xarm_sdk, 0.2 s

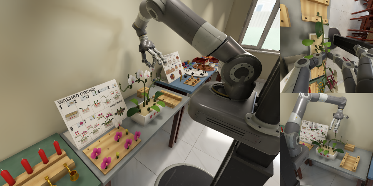R 568 -149 362, -43 0 -90, -90 -3 43, 0, tips 0 -12 175, 30 95 176, 0 10 178, -30 95 176. Base. Camera 24 621 642, 56 -67 -48, -76 -65 3
arm.set_servo_cartesian([567.9, -149.4, 362.0, 154.2, 0.8, -88.6])
arm.set_gripper_position(0)
arm.move_thumb(0.0, -12.0, 175.3)
arm.move_index(30.3, 94.6, 176.3)
arm.move_middle(0.0, 9.7, 177.8)
arm.move_ring(-30.3, 94.6, 176.0)
base.move(0.0, 0.0, 0.0)

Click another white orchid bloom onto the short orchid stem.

arm.set_servo_cartesian([565.9, -147.1, 356.8, 154.3, 0.8, -88.6])
arm.move_thumb(0.0, 10.2, 163.4)
arm.move_index(30.3, 94.7, 176.2)
arm.move_middle(0.0, -25.7, 156.4)
arm.move_ring(-30.3, 95.4, 176.0)
